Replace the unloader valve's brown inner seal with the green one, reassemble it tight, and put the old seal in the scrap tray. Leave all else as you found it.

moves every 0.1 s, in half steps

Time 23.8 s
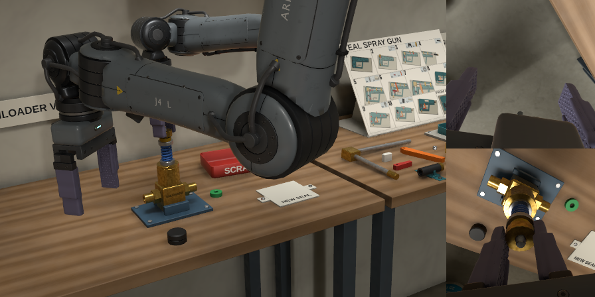C519 R462592556505600498540500592030e530532519 L444586457500600500535500594094e512541398

R500500503500486500500
hold
hold
hold
hold
hold
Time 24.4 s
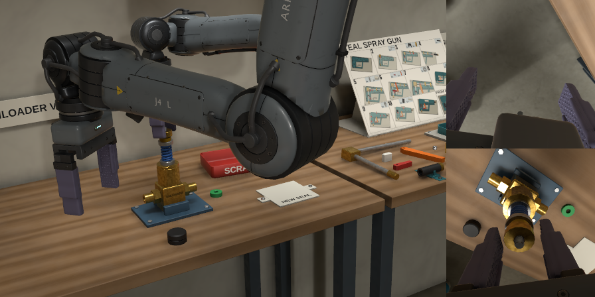C519 R462592557505600498534500594043e530533520 L444586457500600500535500594094e512541398

R502500499500524500500
R502500499500552500500
R502500499500580500500
R500500500500602500500
R500500500500612500500
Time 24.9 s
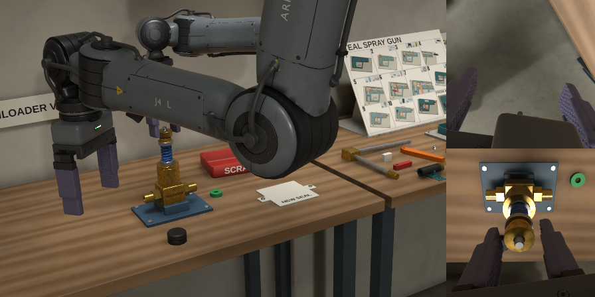C519 R463592556503600495586500551043e533534516 L444586457500600500535500594094e512541398

R499500498502614499500
R499500498502614499500
R500500500501614502500
R501500502500612500500
R500500500500612500500
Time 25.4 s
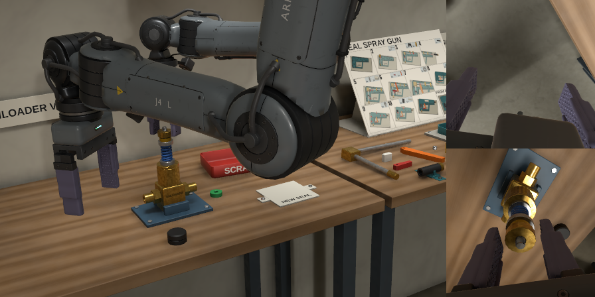C519 R463592556497600495586500448043e539538512 L444586457500600500535500594094e512541398

R499500498502614499500
R500500500502614499500
R501500502500612500500
R500500500500614500500
R500502500500614500500
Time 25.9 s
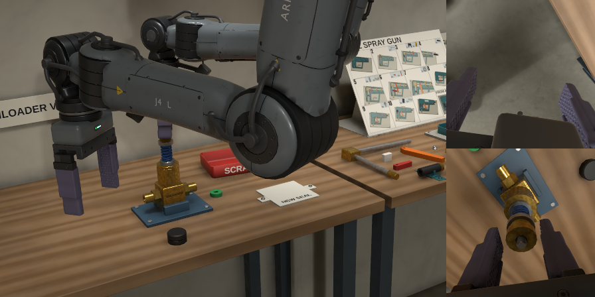C519 R463592556495600500494500400043e544539511 L444586457500600500535500594094e512541398

R498500501500612500500
R500498500500614500500
R500498500500614500500
R500500500500614500500
R500500500500614497500
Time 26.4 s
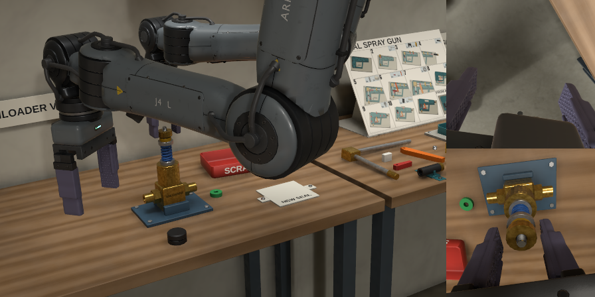C519 R463592556497600505409500458043e544539515 L444586457500600500535500594094e512541398

R500500500499614498500
R500500500500612500500
R500500500500612500500e466484519
R498500501500614500500
R497500500500614500500
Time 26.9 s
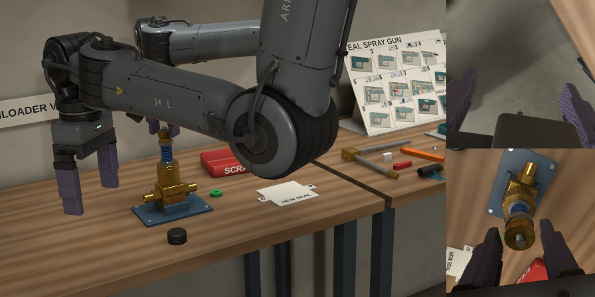C519 R462592556502600504421499561043e536535519 L444586457500600500535500594094e512541398

R502500499500614497500e476486512
R502500499499612498500e488492508
R501500502500614500500e493496504
R500500500500614500500e493496501
R500500500500610500500e496498498
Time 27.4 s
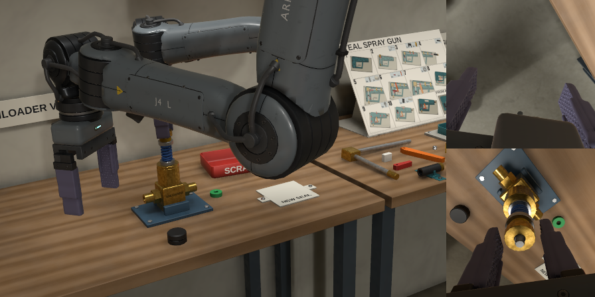C519 R463592556505600499516500599043e532533521 L444585457500600500535500594094e512541398

R500500500500590500500e499500498
R500500500500564500460
R500500500500536500460e497498500
R499500498500514500460
hold
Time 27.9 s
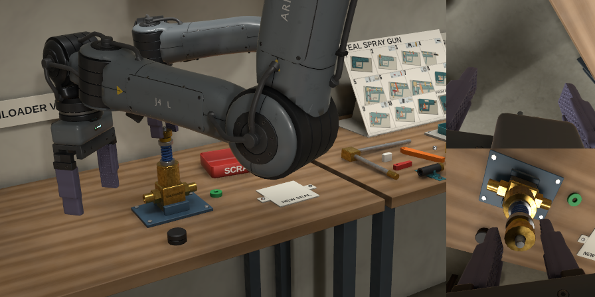C519 R463592556504600497555500584039e531533521 L444586457500600500535500594094e512541398

R500500500
R498498501500500500468
hold
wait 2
R500498503500476500500
R500498503500448500500
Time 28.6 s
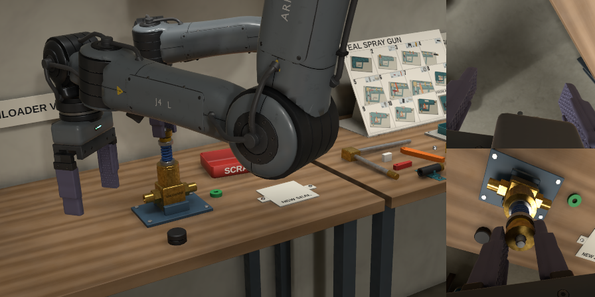C519 R463592556504600497549500587031e531533521 L444586457500600500535500594094e512541398

R500498503500418500500
R498498501500396500500
R498498501500388500500
R500498500500386500500
R500498500500386500500
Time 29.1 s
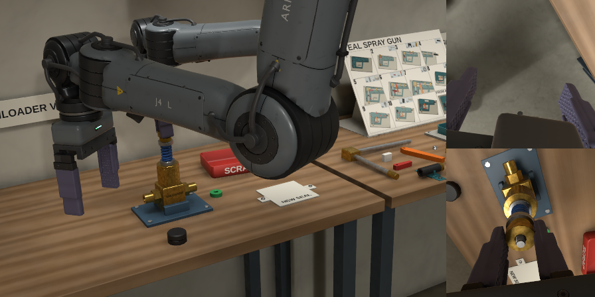C519 R463592556505600502459500591031e538536520 L444586457500600500535500594094e512541398

R500498500500386500500
R500498500500386500500
R500498500500386500500
R500498500500386500500
R500498500500386500500
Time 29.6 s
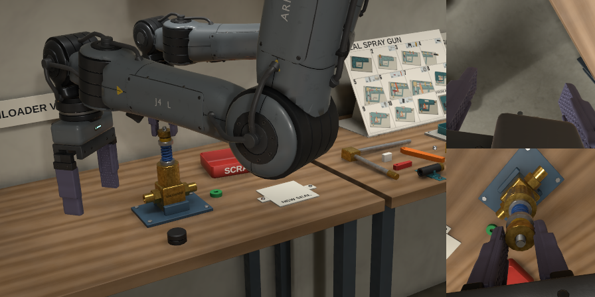C519 R462592556500600506400500506031e544538516 L444586457500600500535500594094e512541398

R500498500498386501500
R501498502498386501500
R501498502500388500500
R501498502500388500500
R501498502500386500500
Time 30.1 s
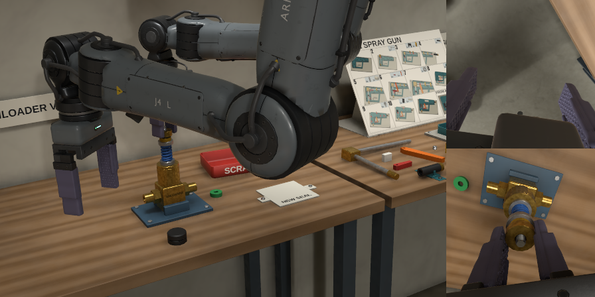C519 R462592556496600503448500415031e545539513 L444586457500600500535500594094e512541398

R501498502500386500500
R501498502500386500500
R501498502500386500500
R501498502500386500500e468488509
R503498503500388500500
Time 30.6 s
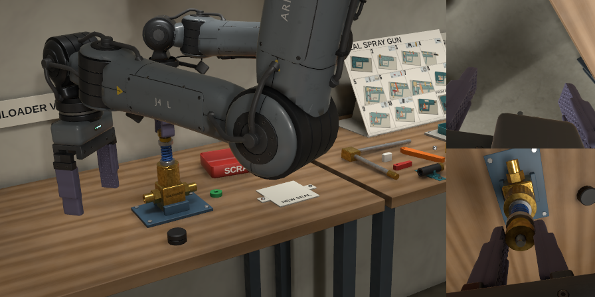C519 R462592556495600497551500414031e539538513 L444586457500600500535500594094e512541398

R503498503500388500500
R503498503502386499500
R503498503502386499500
R501498504502386499500e476484518
R501498504502386499500e485490513
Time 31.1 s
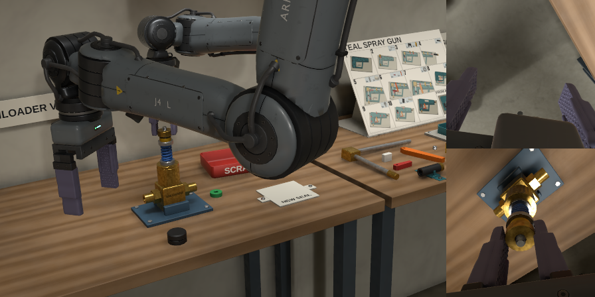C519 R462592556500600495600500504031e531533517 L444585457500600500535500594094e512541398

R501498504500386500500e494494508
R500498503500386500500e498496507
R500498503500390500500e501500504
R500498503500412500500
R500498503500436500512e498500504
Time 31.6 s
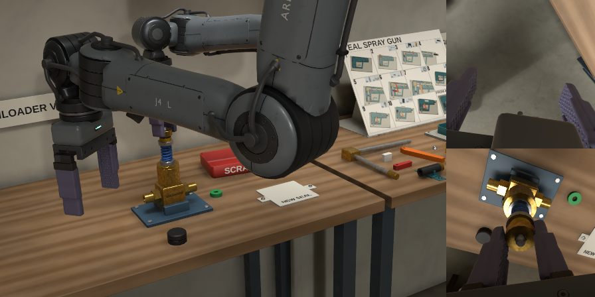C519 R463591556505600497550500587031e530532519 L444586457500600500535500594094e512541398

R500498503500464500500
R500498503500486500500
hold
R500502500500500500500
hold
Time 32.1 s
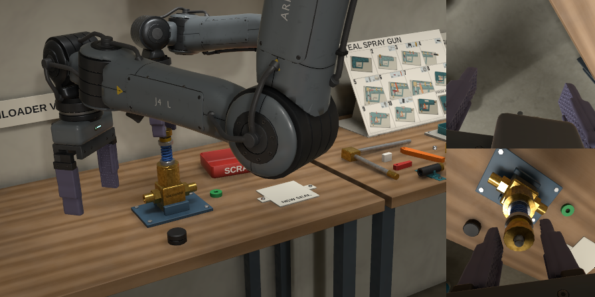C519 R462591556505600498534500594043e530532519 L444586457500600500535500594094e512541398

hold
hold
hold
R500500500500524500500
R500500500500552500500
R502500499500580500500
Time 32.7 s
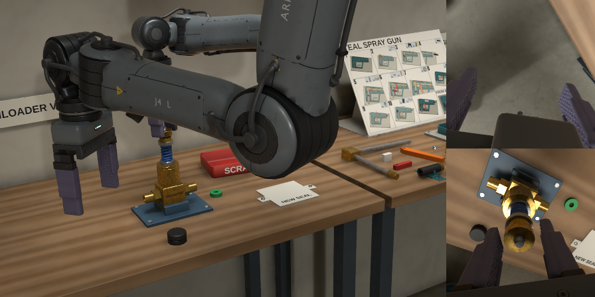C519 R463591557505600497552500586043e531533518 L444586457500600500535500594094e512541398

R502500499500602500500
R499500498500612500500
R499500498500614500500
R500498500502614499500
R501500502502612499500
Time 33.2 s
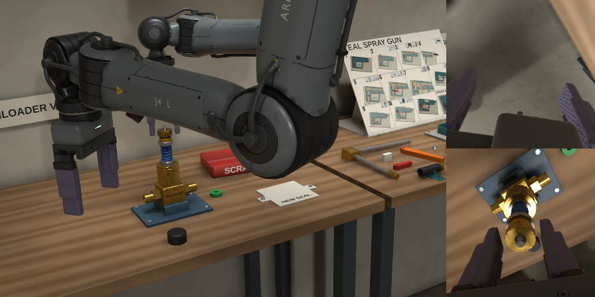C519 R463591556500600494600500499043e536536513 L444586457500600500535500594094e512541398

R500500500500612500500
R500500500500614500500
R499500498502614499500
R500500500502612499500
R500500500500612500500
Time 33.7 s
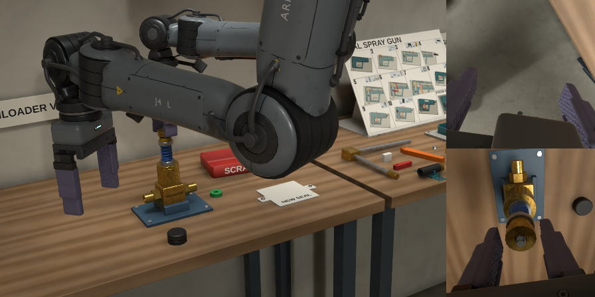C519 R463591556496600497547499412043e542539511 L444586457500600500535500594094e512541398

R500500500500614500500
R500500500502614499500
R500500500502614499500
R498500501500614500500
R500500500500614500500
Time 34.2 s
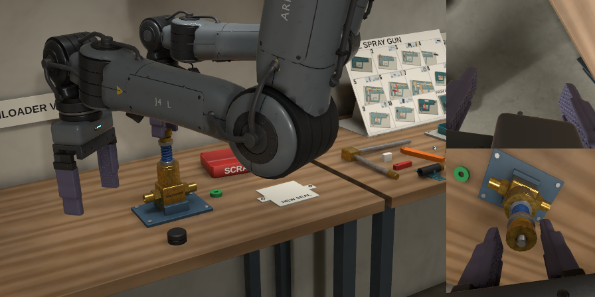C519 R463591556496600503444500417043e545539513 L444586457500600500535500594094e512541398

R500500500500612500500
R501500502500612500500
R500500500500614500500
R500500500502614499500
R500500500502614499500
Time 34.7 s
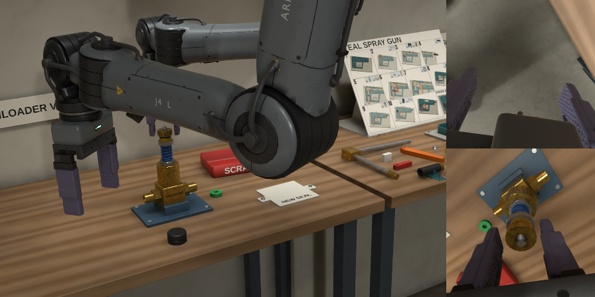C519 R463591556500600505401500511043e541537518 L444586457500600500535500594094e512541398

R500500500500614500500
R500500500500614500500e458480515
R498498501500614500500e466482513
R498498501500614500500e481490509
R502502499499612498500e490496504
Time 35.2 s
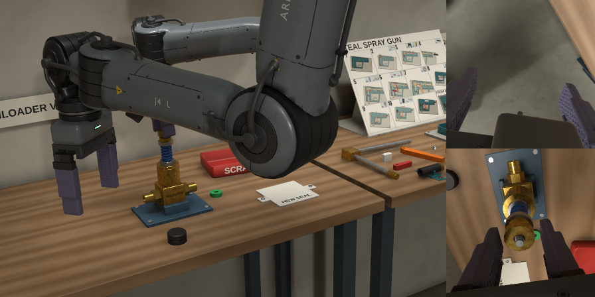C519 R462591556505600502463500593043e533533521 L444586457500600500535500594094e512541398

R502500499500614500500e493498501
R500498500500610500500e494498500
R500500500500590500500e497500497
R500500500500564500460
R500500500500536500460e499500498
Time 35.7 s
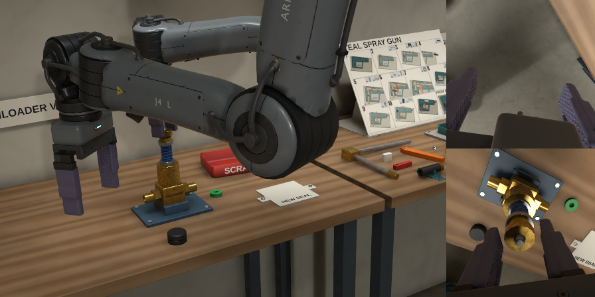C519 R463591556505600498549500587043e531532521 L444586457500600500535500594094e512541398

R498500501500514500460
R500502500500502500461
hold
hold
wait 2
R501500502500476500500
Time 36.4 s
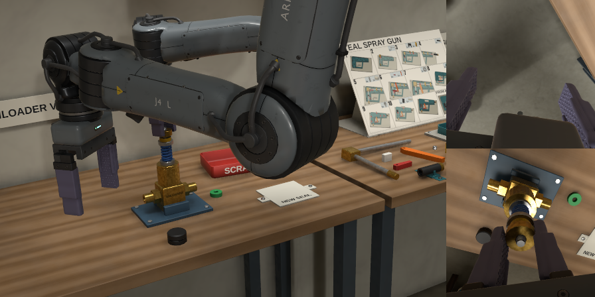C519 R462591556504600497553500585031e531532521 L444586457500600500535500594094e512541398

R501500502500448500500
R501500502500418500500
R501500502500394500500
R501500502500386500500
R501500502500384500500
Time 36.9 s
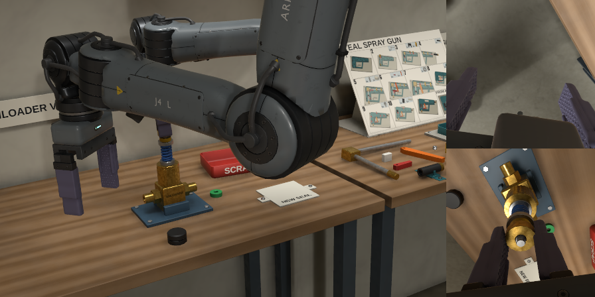C519 R462591556505600502470500595031e537535520 L444586457500600500535500594094e512541398

R501500502500384500500
R501500502500382500500
R501500502500382500500
R501500502500384500500
R501500502500384500500
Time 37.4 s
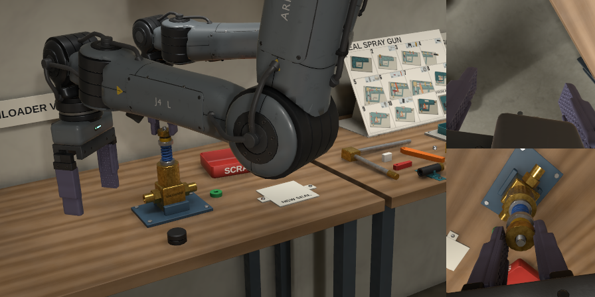C519 R462591556501600505402500518031e543538517 L444586457500600500535500594094e512541398

R501500502500382500500
R501500502500382500500
R501500502500384500500
R500500503500384500500
R500500503498384501500
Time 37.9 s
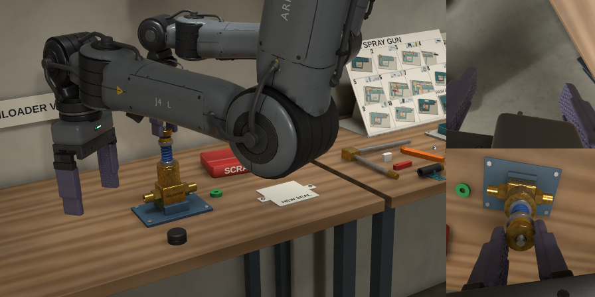C519 R463591556496600503438500421031e545539513 L444586457500600500535500594094e512541398

R500500503498384501500
R500500503500382500500
R500500503500384500500
R501500502500384500500
R501500502500384500500
